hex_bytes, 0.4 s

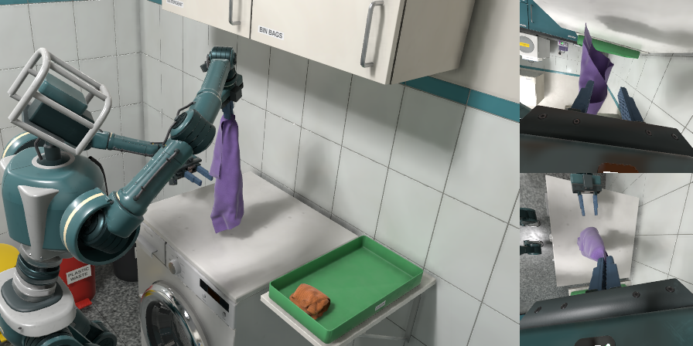R -58 564 1476, 9 92 38, 50 -37 78, 3. L -138 861 1602, 76 16 -64, 64 -1 76, 45. Base. Camera 1854, 3 46 89, 100 -6 0

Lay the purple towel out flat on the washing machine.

800800800800800800F2E8089088B39B980783F97E800800800
